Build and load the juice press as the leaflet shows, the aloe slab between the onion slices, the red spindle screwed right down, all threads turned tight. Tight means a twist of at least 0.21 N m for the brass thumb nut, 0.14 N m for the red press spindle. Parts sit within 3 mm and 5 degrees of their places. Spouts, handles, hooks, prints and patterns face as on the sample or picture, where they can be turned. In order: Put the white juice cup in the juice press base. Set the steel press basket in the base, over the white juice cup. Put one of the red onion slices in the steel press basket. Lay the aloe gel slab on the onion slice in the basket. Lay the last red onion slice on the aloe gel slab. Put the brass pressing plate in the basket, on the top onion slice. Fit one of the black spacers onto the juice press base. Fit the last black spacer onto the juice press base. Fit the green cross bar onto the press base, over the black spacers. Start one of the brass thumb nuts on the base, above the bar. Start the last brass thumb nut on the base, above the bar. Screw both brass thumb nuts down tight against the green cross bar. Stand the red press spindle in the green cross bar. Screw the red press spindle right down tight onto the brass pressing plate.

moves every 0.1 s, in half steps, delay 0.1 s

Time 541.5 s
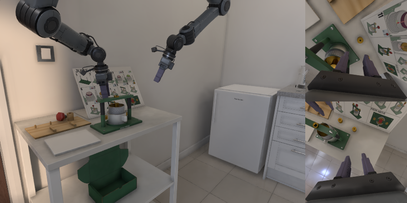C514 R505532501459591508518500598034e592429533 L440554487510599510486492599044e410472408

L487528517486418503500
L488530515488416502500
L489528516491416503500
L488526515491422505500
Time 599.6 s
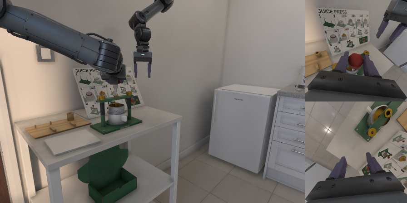C514 R486528500500600500400500491060e516420557 L457527461489542590599500512045e404473366

hold
L500500500
hold
hold
L499502509
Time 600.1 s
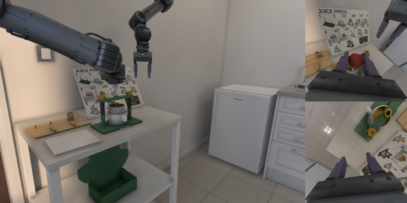C514 R486528500500600500400500491060e516420557 L457527461490543590599500512045e404473365

L498502520
L497502528
L496502531
L494504534
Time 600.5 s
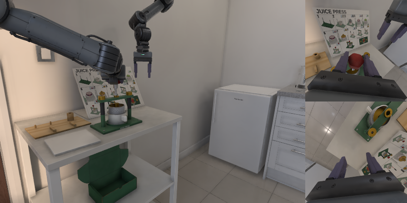C514 R486528500500600500400500491060e516420557 L456528465490543590599500512045e404473368

L497504535
L495502529
L497502522
L499504511
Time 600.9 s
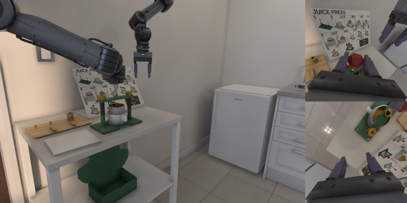C514 R486528500500600500400500491060e516420557 L455529472490543590599500512045e404475372

L499508504
L499510498
L499508498
L500508500
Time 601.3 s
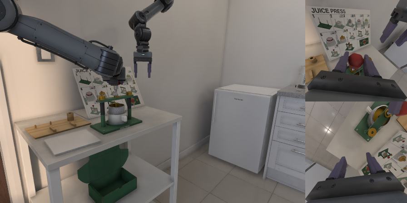C514 R486528500500600500400500491060e516420557 L455531473490543590599500512045e404475373

L500508500
hold
hold
L500502500500500500513
hold
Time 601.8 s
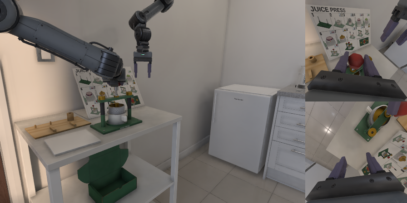C514 R486528500500600500400500491060e516420557 L456532473490543590599500512045e405475373

hold
hold
L500500500
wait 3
R496500495500496500500 L501494489
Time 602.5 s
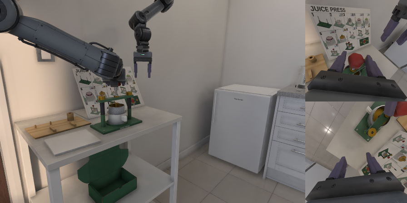C514 R486528500500600500400500491060e516420557 L455532473490543590599500512058e405475373

R490498489500490500500 L503488476
R480496479500482500500 L503484459
R472494472500474500500 L502480449e491486472
R463494466500470500500 L490484438496500501500
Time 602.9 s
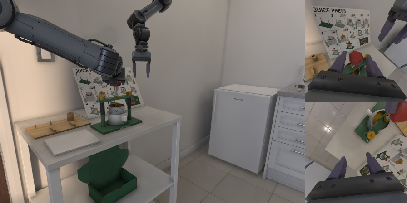C514 R484527498500600500401500484060e512420556 L456530468490543590599500512058e404474370

R460494463500466500500 L475492432494502500500
R461494460500464500500 L463502422491502499500
R460492461500466500500 L454506414489504499500
R460492461500466500500 L453506410487504500500e458430444
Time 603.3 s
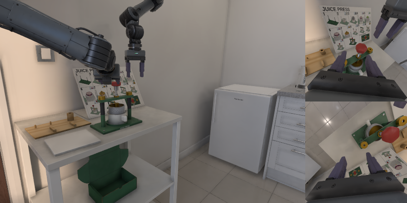C514 R476526490500600500409500460060e498420551 L451528453491547588599500511058e399466360

R460494461500466500500 L451504411487504500500e462426449
R461494460500464500500 L454506412489504497500
R461494460500464500500 L451506411489504497500
R462496462500466500500 L455506416489504499500
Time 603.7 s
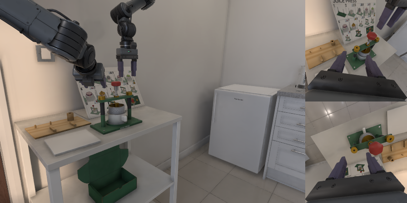C514 R467524481500600500422500437060e486420543 L441529433494555583600500507058e390450347

R463500464500466500500 L460504425489504499500e498430450
R468506466500468500500 L472504446
R471512470500472500500e460490463 L482502466496502499500
R481514481500480500500e460474463 L493502485
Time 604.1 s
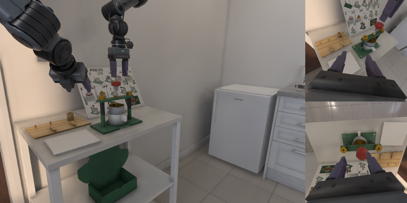C514 R459525473500600500441500419060e477419535 L432530417496561579600500505058e389435337

R488508489500488500500e466464469
R497504497e481476481
R497502499
R500500500500500500500
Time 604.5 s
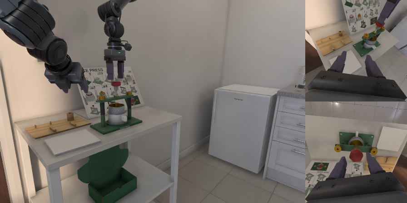C514 R456527470500600500450500413060e470414528 L431530415497561579600500504058e389433336

hold
R500500500
hold
R500502500
R500508500e494494494
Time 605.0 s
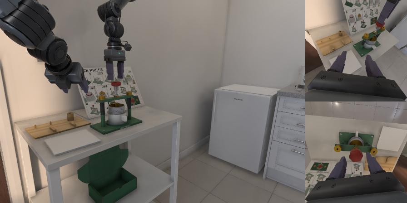C514 R456527470500600500450500413060e470414528 L431530415497561579600500504058e389433336

R501516502e490492489
R498522501e489496485
R500524500e486494484
R500522500e489498485
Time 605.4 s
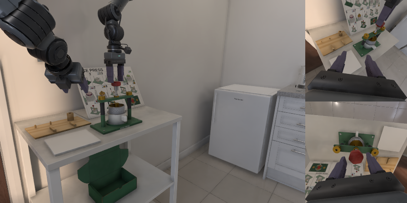C514 R456531470500600500450500413060e468413526 L431530415497561579600500504058e389433337

R501518502e492500490 L500500500
hold
R500502500501500502500
hold
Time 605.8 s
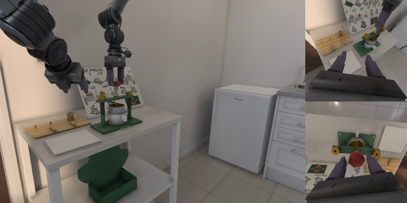C514 R456534470500600500450500413060e466413523 L431530415497561579600500504058e389433336

R500500500500500500460
R500500500500500500460
R500500500500500500460
hold
R500500500500500500460
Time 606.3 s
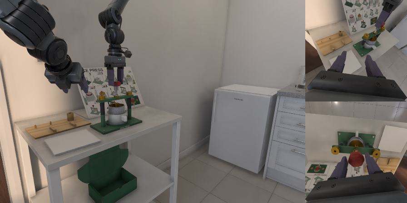C514 R456534470499600500450500413047e466413523 L431530415497561579600500504058e389433336

R500500500500500500490
R500502500500500500490
R500502500500500500490
hold
R500504500
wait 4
R500504500500516500500
R500504500500538500500
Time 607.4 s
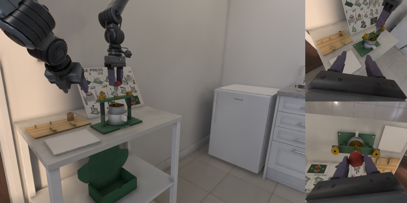C514 R456534470499600500449500414045e466413523 L431530415497561579600500504058e389433336

R500504500500560500500
R500504500498576501500
R500504500498592501500
R500504500500604500500
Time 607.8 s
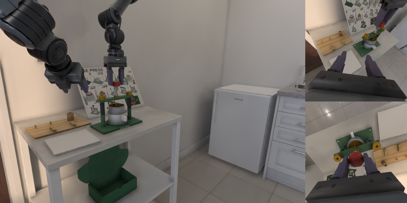C514 R456534470500600500415500448045e468417526 L431530415497561579600500504058e389433336

R500504500500610500500
R500504500498612501500
R500504500498612501500
R500504500500610500500
